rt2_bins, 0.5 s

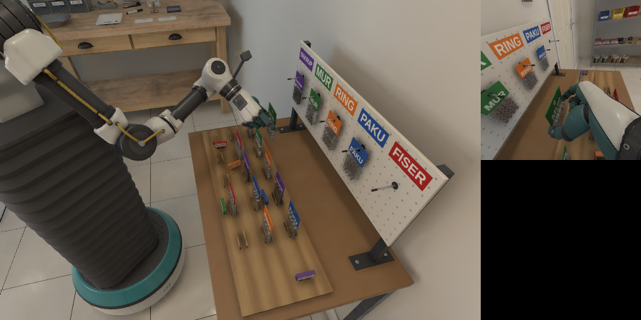R 440 -552 216, 54 -45 -71, -64 -76 0, 39, tips 16 10 125, 16 83 126, 6 45 63, -10 43 56, -22 42 51. Base. Camera -147 -873 716, 56 42 -71, 59 -80 -1

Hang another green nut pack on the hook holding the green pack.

0 176 104 139 128 128 128 193 128 128 128 128 128 128 128 128 128 128 128 128 128 128 128 128 128 128
